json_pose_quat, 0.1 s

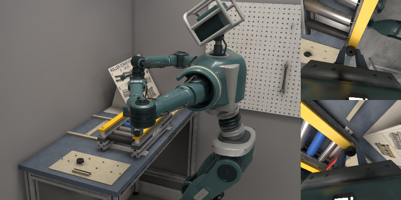R 465 -109 924, 0 0 -100, 82 -58 0, 30. L 293 263 925, -1 0 -100, -99 -12 1, 29. Base. Camera -318 1537 1586, 37 -86 -34, -92 -40 1
{"right": {"position": [0.465, -0.109, 0.924], "rotation": [0.001, -0.888, -0.461, -0.001], "gripper": 0.030}, "left": {"position": [0.293, 0.263, 0.925], "rotation": [0.004, 0.747, -0.665, -0.005], "gripper": 0.029}, "base": [0.000, 0.000, 0.000]}

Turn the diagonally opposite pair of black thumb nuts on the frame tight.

{"right": {"position": [0.465, -0.110, 0.924], "rotation": [0.001, -0.868, -0.496, 0.000], "gripper": 0.001}, "left": {"position": [0.294, 0.262, 0.925], "gripper": 0.001}}
